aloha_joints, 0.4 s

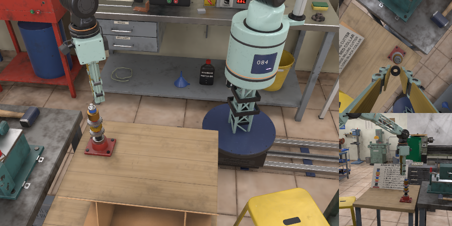R joints 59 49 68 0 63 -162, 522 -824 283, 0 1 -100, -98 -22 0, 31. Torso joints 179. Base. Camera 1429 -724 994, -73 13 -68, 17 99 0
[1.033, 0.863, 1.179, 0.002, 1.106, -2.823, 0.17, 0.179, 0.000, 0.000, 0.000]

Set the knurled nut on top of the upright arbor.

[1.039, 0.865, 1.167, 0.006, 1.108, -2.839, 0.12, 0.179, 0.000, 0.000, 0.000]
